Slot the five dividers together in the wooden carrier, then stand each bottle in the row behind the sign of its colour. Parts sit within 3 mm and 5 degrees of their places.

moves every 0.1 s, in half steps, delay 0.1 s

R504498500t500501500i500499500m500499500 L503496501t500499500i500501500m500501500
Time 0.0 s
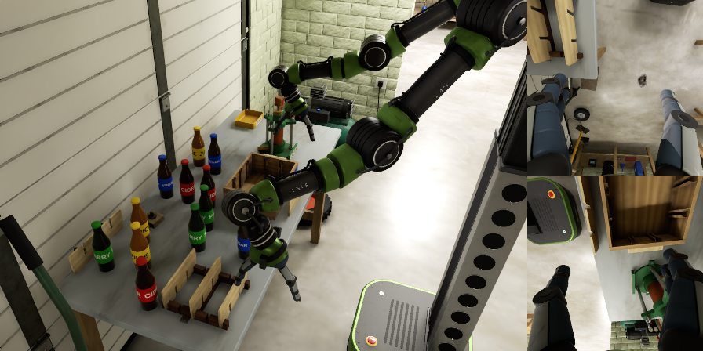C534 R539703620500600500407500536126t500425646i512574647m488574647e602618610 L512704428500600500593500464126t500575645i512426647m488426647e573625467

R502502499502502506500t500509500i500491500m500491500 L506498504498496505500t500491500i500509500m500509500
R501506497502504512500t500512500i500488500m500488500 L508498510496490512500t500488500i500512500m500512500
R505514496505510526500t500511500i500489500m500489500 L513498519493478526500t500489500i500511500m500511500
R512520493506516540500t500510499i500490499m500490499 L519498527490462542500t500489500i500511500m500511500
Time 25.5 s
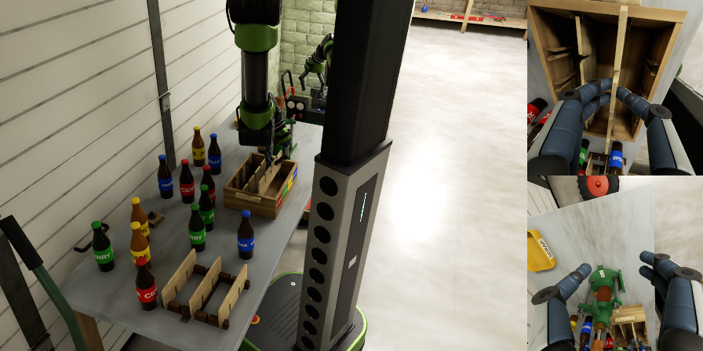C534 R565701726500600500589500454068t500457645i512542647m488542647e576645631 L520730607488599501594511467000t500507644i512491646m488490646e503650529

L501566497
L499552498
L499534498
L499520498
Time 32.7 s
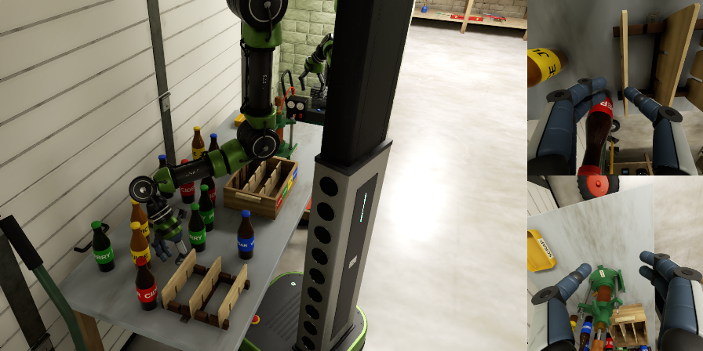C534 R564701726501600500589499455068t500457645i512542647m488542647e577645631 L444730475501600500587500451024t500521645i512480646m488480646e507651515

B464471533
B457466538
B456464539
B459468536
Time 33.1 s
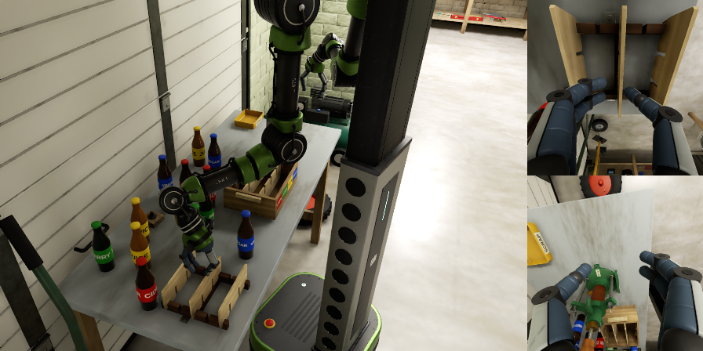C534 R568701725500600500593500464068t500457645i512542647m488542647e589645633 L474730464500600501592500460024t500521645i512480646m488480646e531651511

B469475529
B482486517
hold
hold
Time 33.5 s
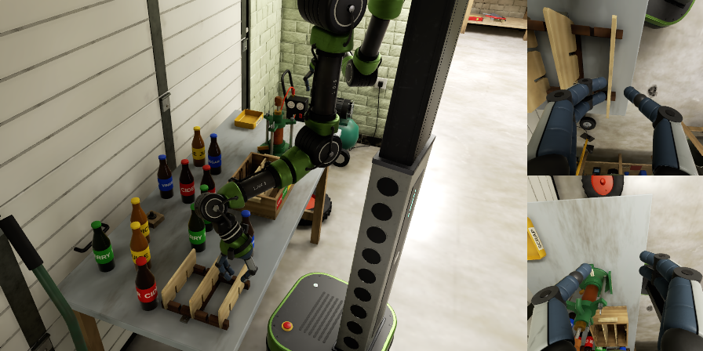C534 R570701725500600500595500469068t500457645i512542647m488542647e595645634 L491729459499600500594501465024t500521645i512480646m488480646e543651508

hold
hold
hold
hold
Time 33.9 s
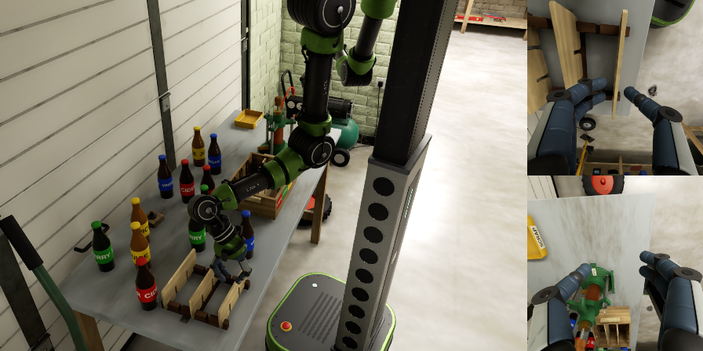C534 R567701725501600500595499469068t500457645i512542647m488542647e595645634 L488730459500600500594500465024t500521645i512480646m488480646e543651509

hold
hold
hold
hold
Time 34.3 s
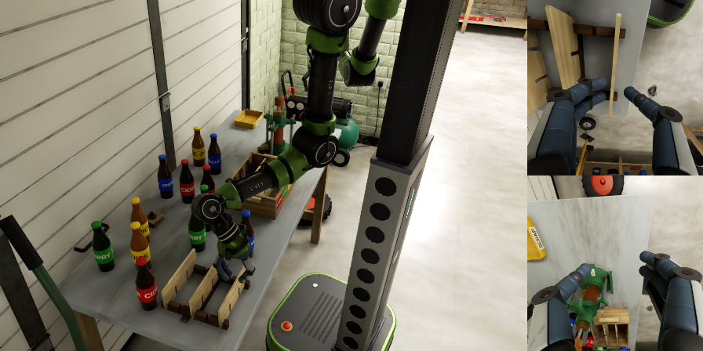C534 R568701725500600500595500469068t500457645i512542647m488542647e595645634 L489730459500600500594500465024t500521645i512480646m488480646e543651509

hold
hold
hold
L502546499t500497500i500502500m500503500
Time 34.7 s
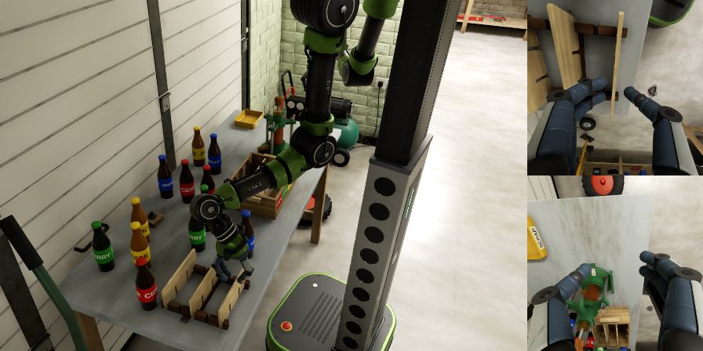C534 R568701725500600500595500469068t500457645i512542647m488542647e595645634 L489730459500600500594500465024t500521645i512480646m488480646e543651509

L500586500t500495500i500504500m500504500
L500596500t500495500m500504500
L499572498t500495500i500504500m500504500
L499538498t500495500i500504500m500504500
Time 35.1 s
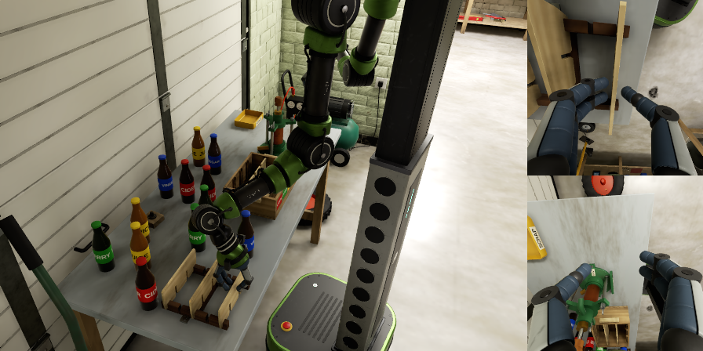C534 R568701725500600500595500469068t500457645i512542647m488542647e595645634 L489742459500600500594500465015t500516646i512483646m488484646e539651506

Lt500495500i500504500m500504500
L502504499t500495500i500504500m500504500
Lt500495500i500504500m500504500
Lt500495500i500504500m500504500
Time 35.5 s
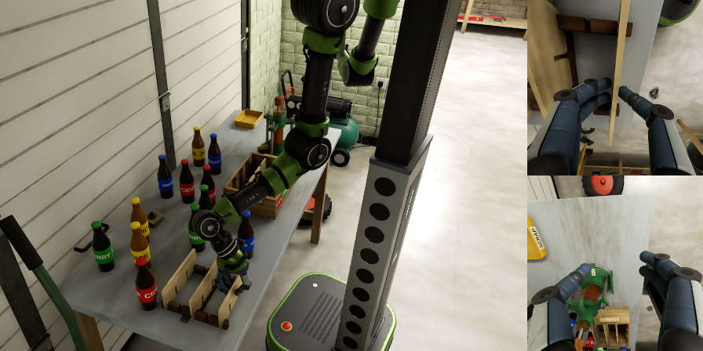C534 R568701725500600500595500469068t500457645i512542647m488542647e595645634 L489744459500600500594500465005t500510646i512488646m488488646e539651506

L502498499t500495500i500504500m500504500
L501484497t500495498i500503499m500503499
L501464497t500486492i500510495m500510495
L500428500499498503500t500478486i500517491m500518491
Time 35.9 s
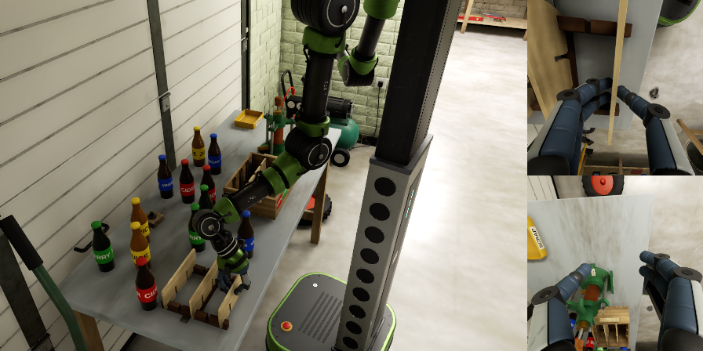C534 R568701725500600500595500469068t500457645i512542647m488542647e595645634 L489742459500600500594500465002t500508646i512489647m488489647e539651506

L500398504498496505500t500476485i500519490m500520490
L496382523494496513500
L491382544492496520500t500478487i500519491
L479408580492496529500
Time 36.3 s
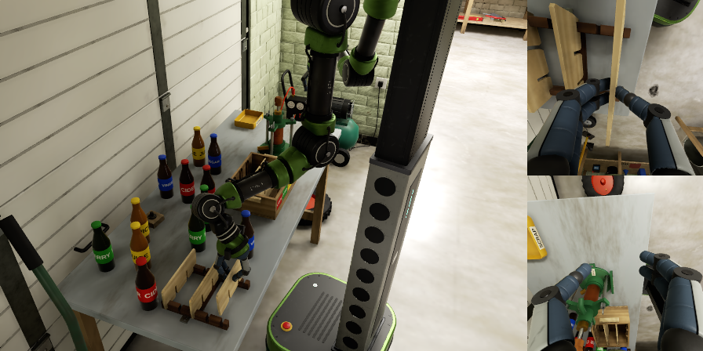C534 R568701725500600500595500469068t500457645i512542647m488542647e595645634 L488726462495600498594504467000t500506644i512490646m488490646e547651511

L467434613495494534500
L457462638500494534500
L453478650506492532500
L454488656512492527500
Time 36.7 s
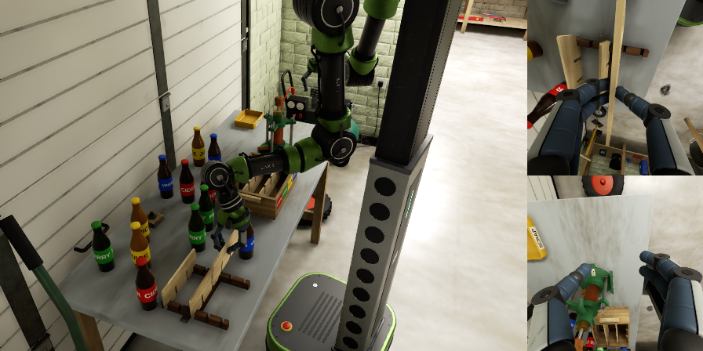C534 R568701725500600500595500469068t500457645i512542647m488542647e595645634 L482717481478597495593519470000t500506644i512490646m488490646e560649513

L455490660515490524500
L459486660521486522500
L464480661524482519500
L473470662528470513500
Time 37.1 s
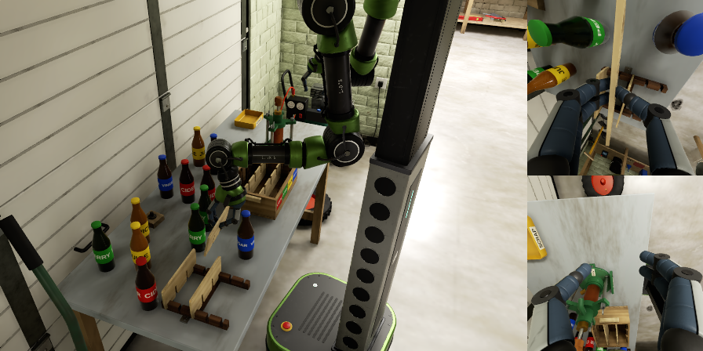C534 R568701725500600500595500469068t500457645i512542647m488542647e595645634 L475715505466594501592533478000t500506644i512490646m488490646e563648507

L483462662533460507500
L499460663535444498500
L516464663536432487500
L532474661534420477500
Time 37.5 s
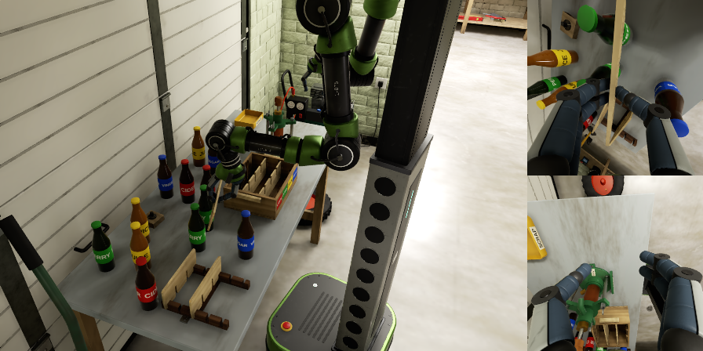C534 R568701725500600500595500469068t500457645i512542647m488542647e595645634 L473710531463593506593536508000t500506644i512490646m488490646e560649502

L547486660529416468500
L559502657520414461500
L567512657511414460500
L572522654502416461500
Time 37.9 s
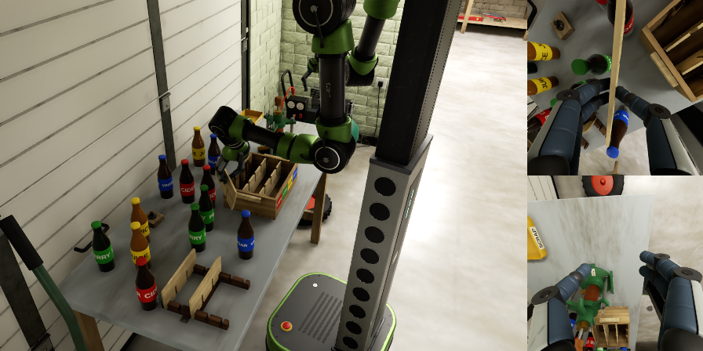C534 R568701725500600500595500469068t500457645i512542647m488542647e595645634 L481709555477597503584518551000t500506644i512490646m488490646e553650500

L577526650498420467500
L581532649497426474500
L584534646496432482500
L587536643498440490500
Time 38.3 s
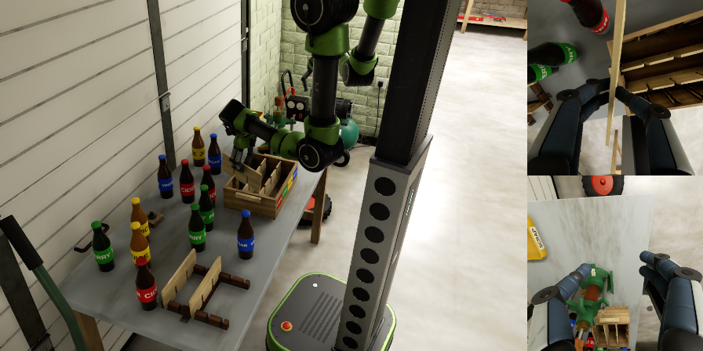C534 R568701725500600500595500469068t500457645i512542647m488542647e595645634 L493713578492600494559509580000t500506644i512490646m488490646e545651503

L586534634498448494500t500479488i500520491m500521490
L580528613501460497500
L568518586502470499500
L546510553
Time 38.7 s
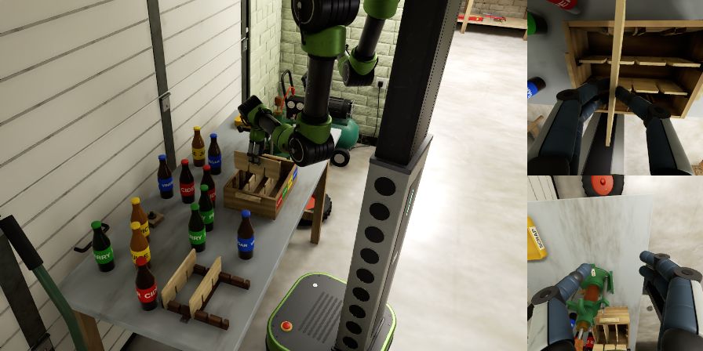C534 R568701726500600500595500469068t500457645i512542647m488542647e595645634 L505718596496600491538510592000t500507644i512490646m488490646e540651509

L527504526
L510500509502496499500
hold
hold
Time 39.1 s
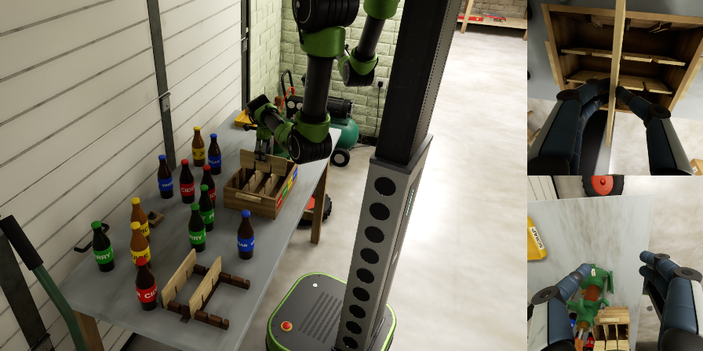C534 R568701725500600500595500469068t500457645i512542647m488542647e595645634 L508718600496600491534509593000t500507644i512490646m488490646e540651510

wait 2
L501500497
L502508499
L501522502
L501540504
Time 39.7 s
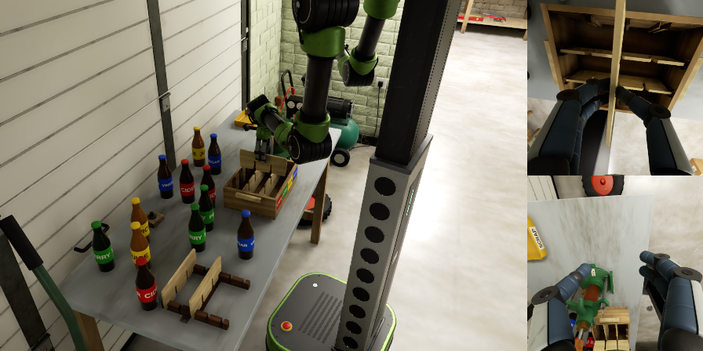C534 R568701725500600500595500469068t500457645i512542647m488542647e595645634 L509719600497600492534509594000t500507644i512490646m488490646e540651510

L499554503
L500566500
L500574500
L501576497
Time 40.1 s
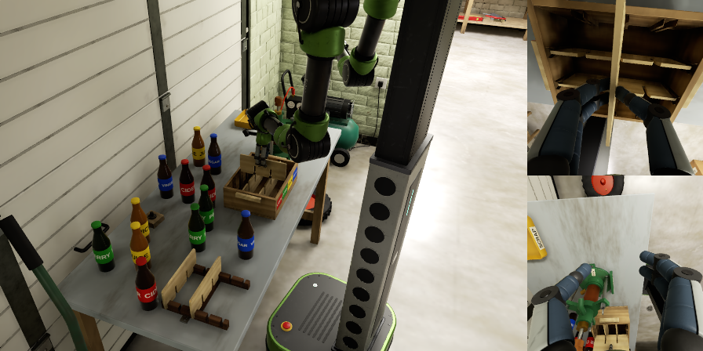C534 R568701725500600500595500469068t500457645i512542647m488542647e595645634 L508728601497600491534509593000t500507644i512490646m488490646e539651512

L501578497
L501570497
L501558497
L501542497t500480489i500520490
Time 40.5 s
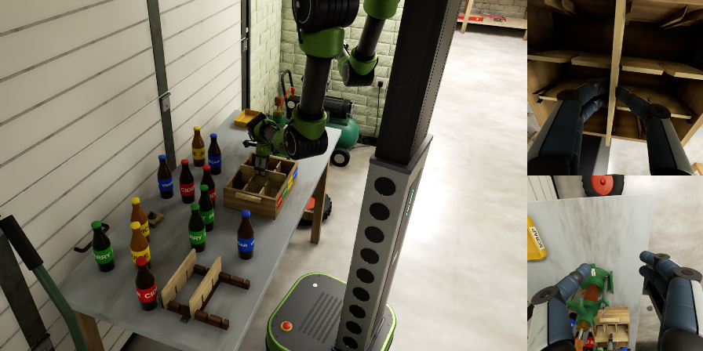C534 R568701725500600500595500469068t500457645i512542647m488542647e595645634 L508739601497600491534509593000t500507644i512490646m488490646e537651516

L501528497
L501516497
hold
hold
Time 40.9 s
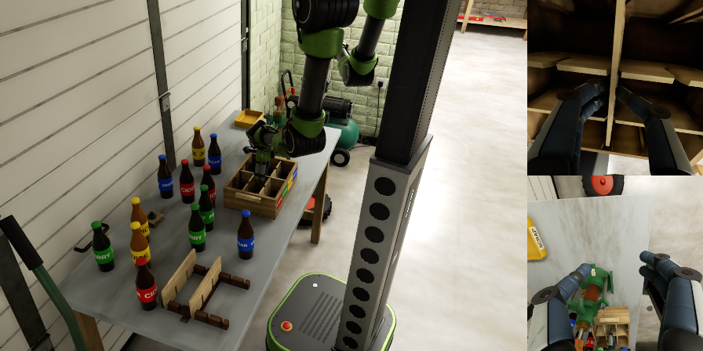C534 R568701725500600500595500469068t500457645i512542647m488542647e595645634 L509744601497600492534509594000t500507644i512490646m488490646e536650517

hold
Lt500484492i500516492m500516492
L501500497t500495498i500506498m500506498
Lt500501500i500499500m500499500
L501498497t500502500i500498500m500498500
L501490497t500503500i500497500m500497500
L499482498t500504500i500496500m500496500
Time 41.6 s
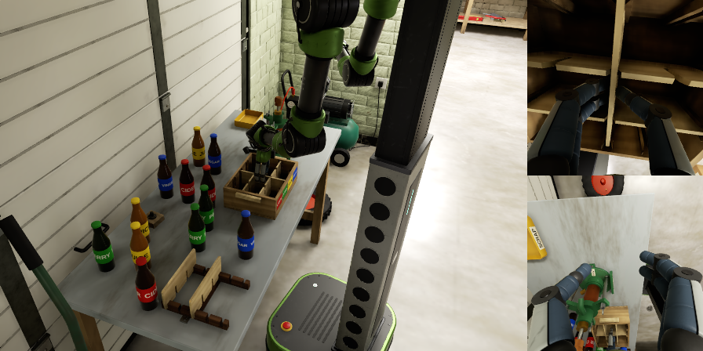C534 R568701725500600500595500469068t500457645i512542647m488542647e595645634 L509744601497600492534509594004t500509645i512488646m488488646e536650517

L499466498t500513500i500491500m500491500
L499454496t500511500i500494500m500494500
L497438493
L495426487
